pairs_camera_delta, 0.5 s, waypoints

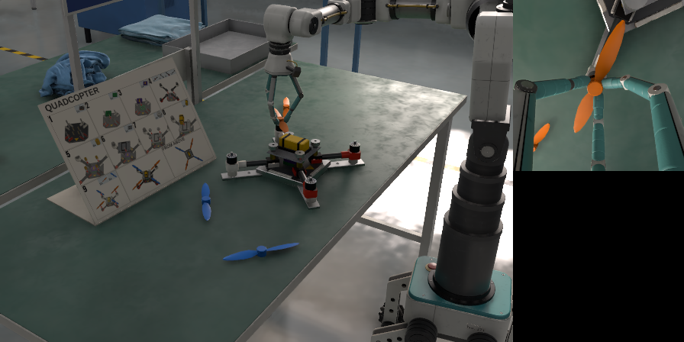R 65 -150 1785, 0 87 49, -100 3 -5, 15, tips 0 -19 199, 10 5 199, -11 6 199. Base. Camera 817, 0 -87 -49

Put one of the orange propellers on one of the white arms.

position x=+0 y=+1 z=+0 rotation rx=+0.1 ry=-0.4 rz=-0.1 grip=+3 thumb thumb_x=+0 thumb_y=-1 thumb_z=+0 index index_x=+1 index_y=+1 index_z=+0 middle middle_x=-1 middle_y=+1 middle_z=+0 | base forward=+0 left=+0 turn_left=+0.0
